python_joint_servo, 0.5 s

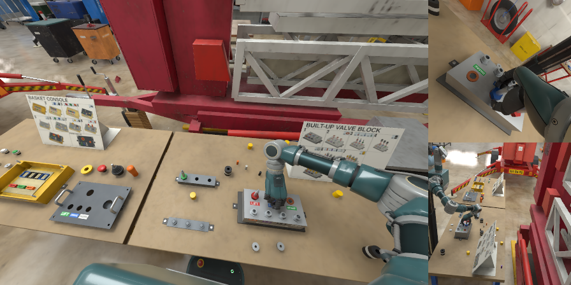R joints 71 43 -98 94 99 -100 -140, 393 -189 87, -3 0 -100, -97 -23 3, 35, tips 15 21 124, 24 72 126, 7 72 126, -10 41 65, -21 39 60. Torso joints 830. Base. Camera 131 11 698, 64 13 -76, 19 -98 0
arm.servo_j([1.233, 0.753, -1.703, 1.649, 1.723, -1.751, -2.448])
arm.gripper.move(0.035)
arm.move_thumb(0.015, 0.021, 0.124)
arm.move_index(0.024, 0.072, 0.126)
arm.move_middle(0.007, 0.072, 0.126)
arm.move_ring(-0.010, 0.041, 0.065)
arm.move_little(-0.021, 0.039, 0.060)
torso.move(0.830)
base.move(0.000, 0.000, 0.000)

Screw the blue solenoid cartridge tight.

arm.servo_j([1.268, 0.794, -1.749, 1.617, 1.847, -1.636, -2.297])
arm.gripper.move(0.008)
arm.move_thumb(0.017, 0.042, 0.120)
arm.move_index(0.023, 0.059, 0.124)
arm.move_middle(0.006, 0.060, 0.123)
arm.move_ring(-0.010, 0.041, 0.064)
arm.move_little(-0.021, 0.039, 0.058)
